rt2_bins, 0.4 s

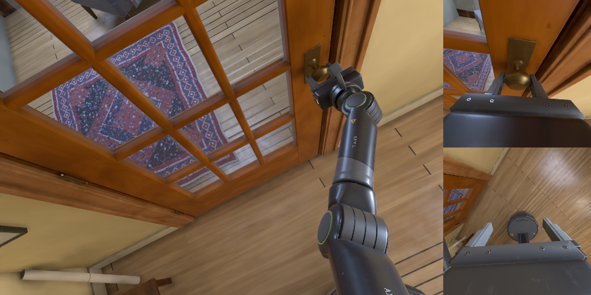R 584 40 1138, 0 0 -100, 0 -100 0, 110. L 694 472 955, 64 59 -49, 70 -71 6, 52. Camera 236 379 1723, 22 34 -92, 34 -91 -25

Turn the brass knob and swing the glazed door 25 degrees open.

0 128 128 128 128 128 128 0 127 129 128 165 165 131 169
